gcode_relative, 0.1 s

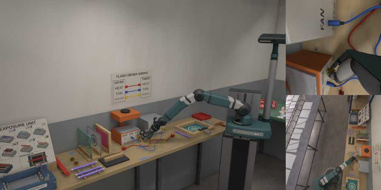R 220 -774 58, 30 -94 -15, -14 12 -98, 0, tips 15 38 123, 16 61 126, 7 45 62. Base. Camera 2065 -18 936, -90 -35 -26, -37 93 1

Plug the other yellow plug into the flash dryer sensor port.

G91 G1 X-0.9 Y-1.3 Z-0.1 A0.0 B0.0 C0.0 S0.0
